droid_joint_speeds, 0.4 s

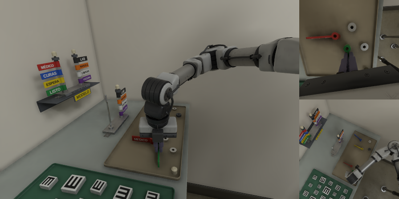R joints 26 84 -101 128 -107 93 146, 556 206 35, 13 -11 -99, -68 -73 -1, 4. Torso joints 658. Camera 256 467 381, 73 -57 -38, -63 -78 -5

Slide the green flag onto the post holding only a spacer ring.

[-0.04, 0.21, 0.41, -0.24, 0.42, 0.18, -0.17, 1.00, 0.000]
